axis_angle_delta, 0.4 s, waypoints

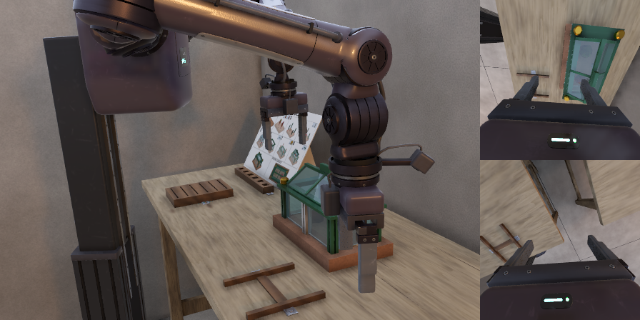R 426 -440 1073, 1 0 -100, 4 -100 0, 110. L 358 86 1125, 1 0 -100, 92 40 0, 85. Base. Camera 308 -1023 1391, -6 96 -27, 100 4 -7

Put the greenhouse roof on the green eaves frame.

right position: 0.1 0.0 0.0; rotation: 0.95 0.28 0.16 0.2
left position: -3.9 -1.4 0.2; rotation: 0.55 0.64 0.54 0.1; gripper: 11.0
base: 0.0 0.0 0.0
